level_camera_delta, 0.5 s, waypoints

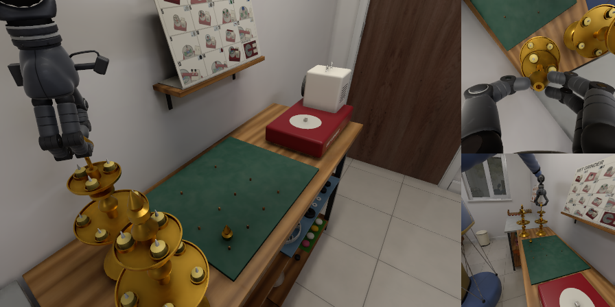R -291 240 392, -5 100 1, 30 2 -95, 26, tips 0 -25 160, 15 24 161, -15 23 160. Base. Camera 1373, -3 57 82, 100 5 0

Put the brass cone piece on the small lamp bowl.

R500503499500500500486t500508496i500493497m500494497 B500500500
